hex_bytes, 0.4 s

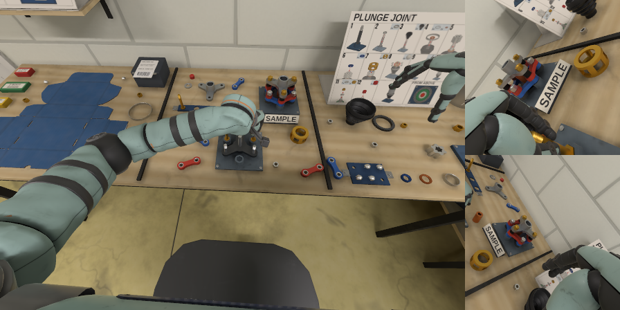R 362 264 288, 0 100 0, -29 0 96, 81, tips 13 -10 103, 18 89 104, 3 90 105. L 68 469 368, 3 100 5, -49 6 -87, 2, tips 13 -32 104, 18 -46 105, 3 -46 106. Base. Camera 542, -1 86 52, 100 1 0

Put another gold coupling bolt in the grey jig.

8008008008008008000008008008008008008008008008008017FF7F2800800800EC580085380A8057C080B7FE7BF812800800800
